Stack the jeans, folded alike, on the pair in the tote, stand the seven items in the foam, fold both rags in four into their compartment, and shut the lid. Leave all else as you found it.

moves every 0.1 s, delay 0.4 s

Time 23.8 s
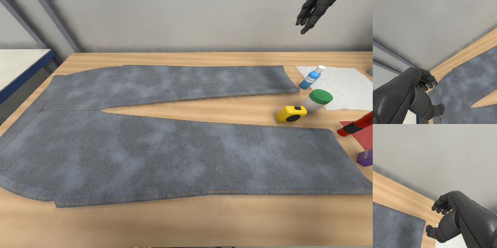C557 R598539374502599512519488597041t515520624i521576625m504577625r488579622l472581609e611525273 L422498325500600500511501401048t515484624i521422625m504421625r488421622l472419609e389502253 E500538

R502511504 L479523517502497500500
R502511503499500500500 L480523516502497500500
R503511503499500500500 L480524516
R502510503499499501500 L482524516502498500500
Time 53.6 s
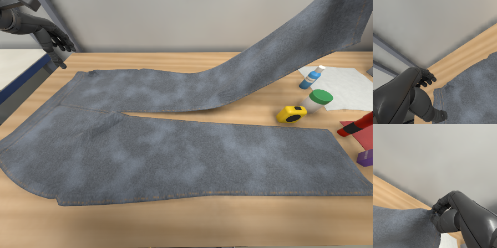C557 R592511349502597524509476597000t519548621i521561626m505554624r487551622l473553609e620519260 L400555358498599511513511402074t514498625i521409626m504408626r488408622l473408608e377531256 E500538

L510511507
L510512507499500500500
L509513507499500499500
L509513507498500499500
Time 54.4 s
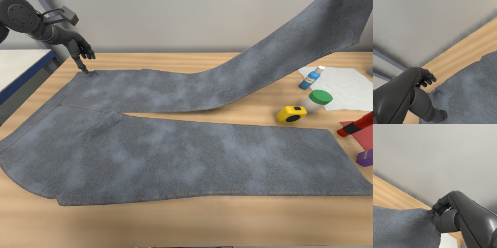C557 R592511349502597524509476597000t519548621i521561626m505554624r487551622l473553609e620519260 L408565364499600507514507401074t514497625i521409626m504408626r488408622l473408608e382532265 E500538

L506515506499500500500e508502510
L505513505499500500500
L505510504
L503508502
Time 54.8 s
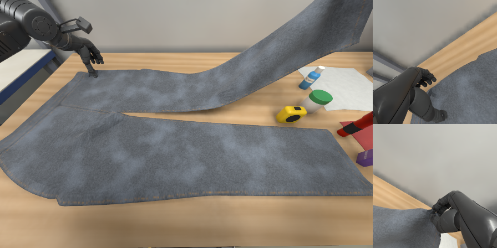C557 R592511349502597524509476597000t519548621i521561626m505554624r487551622l473553609e620519260 L412572368499600504514504401074t514497625i521409626m504408626r488408622l473408608e385534269 E500538

L502505501500500500500
L501501500
hold
hold
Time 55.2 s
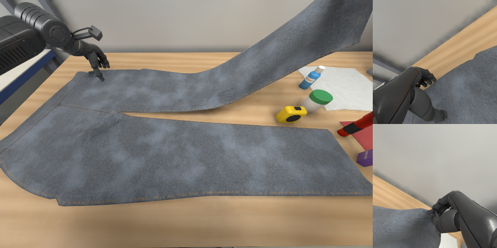C557 R592511349502597524509476597000t519548621i521561626m505554624r487551622l473553609e620519260 L414578370499600502514502401074t514497625i521409626m504408626r488408622l473408608e387535271 E500538

L500499499
L500501499
L500502499
L500503499
L500503499
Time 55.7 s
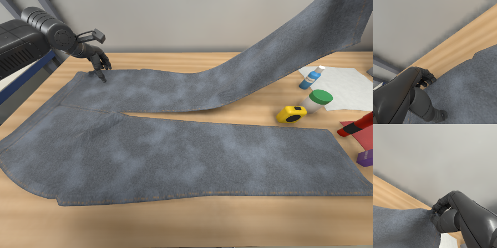C557 R592511349502597524509476597000t519548621i521561626m505554624r487551622l473553609e620519260 L415580371499600502514502401074t514497625i521409626m504408626r488408622l473408608e388535272 E500538

L500503499
L500502499
L500502499
L500503499
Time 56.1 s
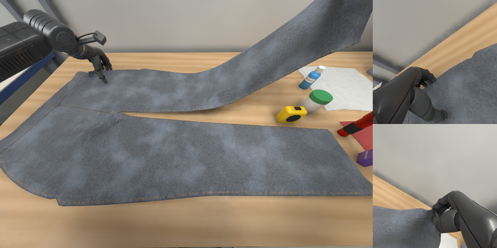C557 R592511349502597524509476597000t519548621i521561626m505554624r487551622l473553609e620519260 L415581371499600502514502401074t514497625i521409626m504408626r488408622l473408608e388536272 E500538

L500503499t501500500
hold
hold
L500503499i500499500r500503500l500502501
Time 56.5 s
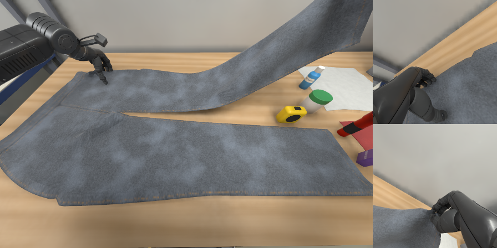C557 R592511349502597524509476597000t519548621i521561626m505554624r487551622l473553609e620519260 L415582371499600502514502401074t514497625i521409626m504408626r488408622l473408608e388536272 E500538

L499503499500500500500t501487500i500506500m500504499r500505500l500504501
Lt502469498i500515500m500508499
Lt504455492i499523499m500512499r500504500
L500504499t504457489i499522497m500514499r500506500l500505500
Lt503472490i500518496m500516498r500511500l500510500
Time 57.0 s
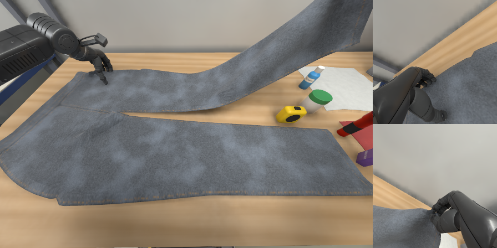C557 R592511349502597524509476597000t519548621i521561626m505554624r487551622l473553609e620519260 L415582371500600502514502401074t514498624i521409626m504408626r488409622l473409608e388537273 E500538

Lt500492497i500511497l500510500
Lt498512505i501499500m500501500r500503500l500502500
L499501498t497530508i500487502m500490502r500495500l500494500
Lt498536507i501481502m500486502r500492499l500494500
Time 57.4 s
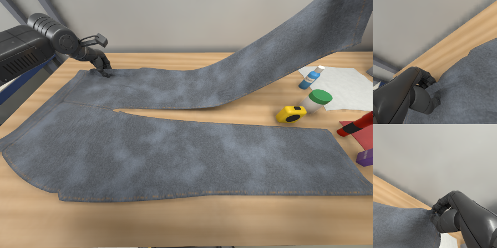C557 R592511349502597524509476597000t519548621i521561626m505554624r487551622l473553609e620519260 L415583371500600502514502401013t518454617i520431624m504423624r488416622l473415609e388537273 E500538

Lt499531504i500480502m500487502l500496500
Lt500525501i500486500m500491501l500497500
Lt500520500i500496500m500497500r500499500
Lt500516499i500501500m500501500
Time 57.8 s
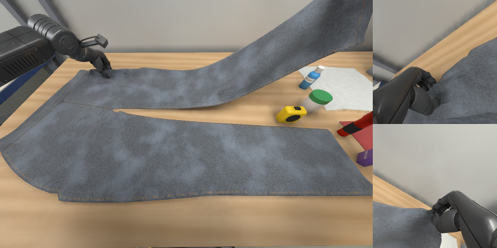C557 R592511349502597524509476597000t519548621i521561626m505554624r487551622l473553609e620519260 L415583371500600502514502401027t516468622i521429624m504424624r488419622l473417609e388537272 E500538

Lt500501500i500505500m500504500r500502500l500502500
Lt501488500m500502499r500504500l500504500
Lt501499501i500501500m500501500r500501500l500501500
Lt501495500i500502500m500501500r500501500
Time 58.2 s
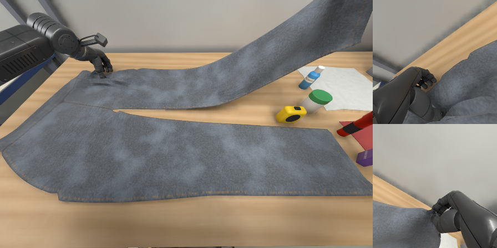C557 R592511349502597524509476597000t519548621i521561626m505554624r487551622l473553609e620519260 L415582371500600502514502401066t515494624i521412625m504414625r488415621l472413609e388537273 E500538

Lt501487500i500507500m500504500r500504500l500503500
Lt500499500i500501500m500501500r500501500l500501500
L499504499t501492500i500503500m500502500r500502500l500502500
L499504499t501500500i500497500m500499500r500498500l500498500
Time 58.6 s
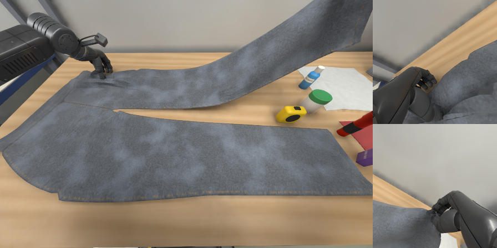C557 R592511349502597524509476597000t519548621i521561626m505554624r487551622l473553609e620519260 L415583371500600501514501401061t515492624i521416625m504417625r488417621l472416609e388537273 E500538

Lt501498500i500501500r500502500l500502500
Lt501491500i500504500m500502500r500506500l500506500
Lt501496500i500503500m500504500r500503500l500503500
Lt501486499i500506499r500504500l500503500
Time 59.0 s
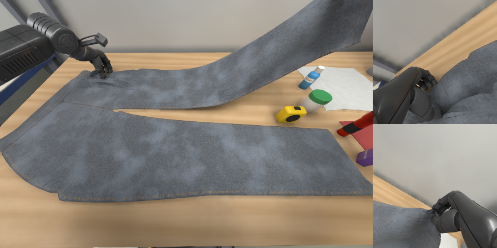C557 R592511349502597524509476597000t519548621i521561626m505554624r487551622l473553609e620519260 L415583371500600501514501401055t514489624i521420625m504419625r488419621l472417609e388537273 E500538

Lt503470494i500514498m500508499r500503500l500503500
Lt504462489i500519496m500510497r500504500l500504500
Lt503469489i500517496m500511497r500506500l500506500
Lt501488497i500510498m500509499r500508500l500508500
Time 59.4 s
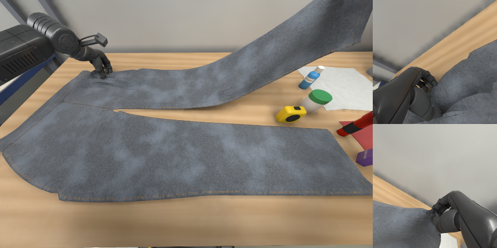C557 R592511349502597524509476597000t519548621i521561626m505554624r487551622l473553609e620519260 L415583371500600501514501401050t514487624i521423625m504421625r488423621l472421610e388537273 E500538

L499501498t499503503i500503500m500504501r500509500l500509500
L500502498t499508505i500501501r500507500l500507500
L500503499t499509504m500501501r500506500l500506500
Lt499508503i500500501r500504500
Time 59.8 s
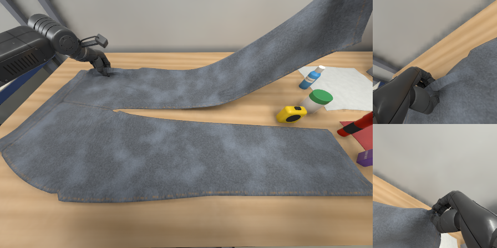C557 R592511349502597524509476597000t519548621i521561626m505554624r487551622l473553609e620519260 L415583371500600502514502401005t517454616i521438622m504431623r488427621l472425610e388537272 E500538

L500504498t499507502m500500501r500503500l501503500
Lt499507502i500498501r500502500
L499505498t499507502i500498501m500499501r500501500
Lt499509503i500495502m500497501r500496500l500496500
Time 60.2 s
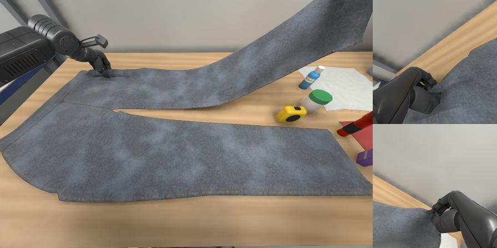C557 R592511349502597524509476597000t519548621i521561626m505554624r487551622l473553609e620519260 L415583371500600502514502401008t516460621i521438623m504435624r488436622l472435610e388537272 E500538

Lt499513503i500491502m500494501r500490500l500491500
Lt499515502i500489501m500493500r500489500l500488500
L499505498t500516502i500489500r500491500
L499505498t500515502i500492500m500497500r500496500
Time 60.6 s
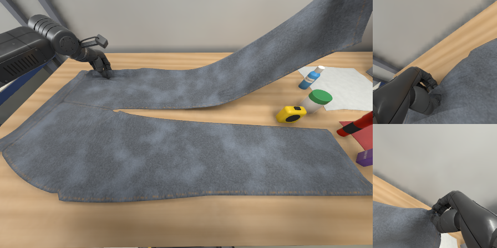C557 R592511349502597524509476597000t519548621i521561626m505554624r487551622l473553609e620519260 L415583372500600503514503401012t516464622i521438624m504435625r488439622l473437610e388537273 E500538

Lt500515502i500494500
Lt500515502
L499504498t500505501i500503500m500502500r500502500l500502500
Lt500501501
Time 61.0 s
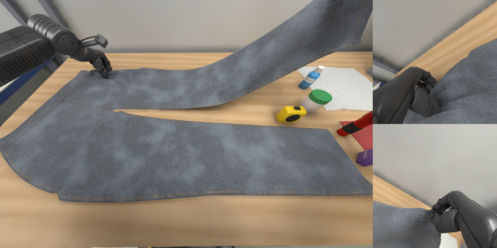C557 R592511349502597524509476597000t519548621i521561626m505554624r487551622l473553609e620519260 L415583372500600502514502401029t515472623i521428625m504428625r488427622l473425610e388537273 E500538

hold
L499504498t501498500i500501500r500504500l500503500
Lt502486497i500506499m500504499r500504500l500504500
Lt503476493i500511497m500507498
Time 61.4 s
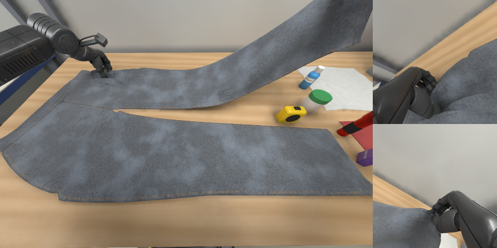C557 R592511349502597524509476597000t519548621i521561626m505554624r487551622l473553609e620519260 L415583372500600502514502401036t515478624i521426625m504428625r488428622l473426610e388537273 E500538

Lt504466487i499518495m500510497r500502500l500503500
Lt504470486i499518495m500511497r500503500l500503500
Lt502485494i500511498m500507499r500505500l500505500
L499502498t501494498i500507499m500505500
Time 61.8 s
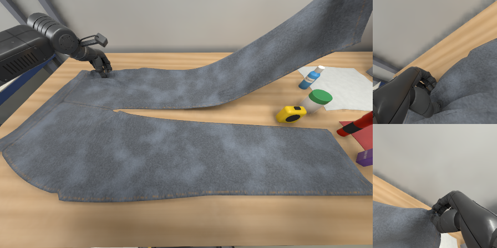C557 R592511349502597524509476597000t519548621i521561626m505554624r487551622l473553609e620519260 L415583371500600502514502401025t515471623i521431625m504431625r488432622l473430610e388537273 E500538

L499503498t500499501i500504500m500503500r500505500l500505500
L500504499t499503502i500503500m500503500r500505500l500504499
Lt499505502i500501500m500502500
L500505498t499506502l500502500
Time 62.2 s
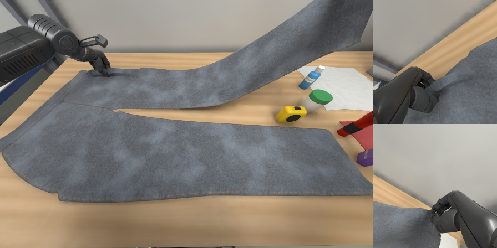C557 R592511349502597524509476597000t519548621i521561626m505554624r487551622l473553609e620519260 L415583371500600502514502401002t517455619i521438624m504438624r488436622l472434610e388537272 E500538

Lm500500501
Lt499507502i500498501m500498501r500498500l500498500
Lt499510503i500496501m500496501r500494500l500495500
Lt499512503i500495501m500495501r500493500l500493500
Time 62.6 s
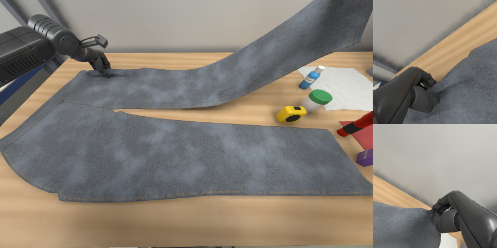C557 R592511349502597524509476597000t519548621i521561626m505554624r487551622l473553609e620519260 L415583372500600503514503401005t516459621i521439624m504439624r488441622l472439609e388537273 E500538

Lt499512503i500495501m500495501
L499505499t499513503i500496501m500496501
Lt500507502i500498501m500498501r500502500l500502500
L499505498t501498500i500502500m500502500r500505500l500505500
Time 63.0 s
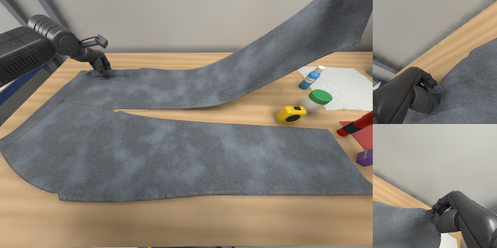C557 R592511349502597524509476597000t519548621i521561626m505554624r487551622l473553609e620519260 L415583371500600503514503401010t516462622i521438624m504438624r488437622l472436609e387537273 E500538

Lt502488497i500508498m500505499
L499504498t503479492i500512496m500507497
Lt504472487i499516494m500509496r500502500l500502500
L499503498t504473485i499516494m501509497r500503500
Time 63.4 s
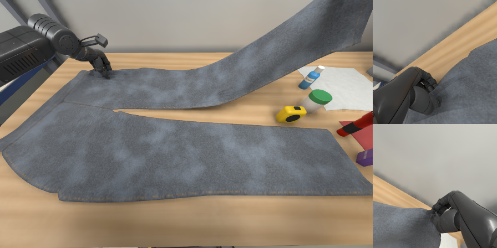C557 R592511349502597524509476597000t519548621i521561626m505554624r487551622l473553609e620519260 L415583372500600502514503401017t515466623i521434625m504434625r488435622l472433609e388537273 E500538

Lt505468480i499520492m501510496
L499503498t506467478i500521491m501511496l501502500
L499504498t506466478i500522491m500512496r500502499
Lt506466477i499523490r500502499l500502500
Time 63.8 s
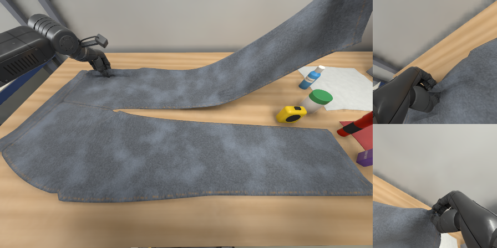C557 R592511349502597524509476597000t519548621i521561626m505554624r487551622l473553609e620519260 L415583371500600502514502401003t516457621i520440623m504439623r487439622l472437609e388537273 E500538

Lt504465477m500512495r500503500l500502500
Li495524490m501512495l500502500
L500505499l500502500
Lm501513495r500502499
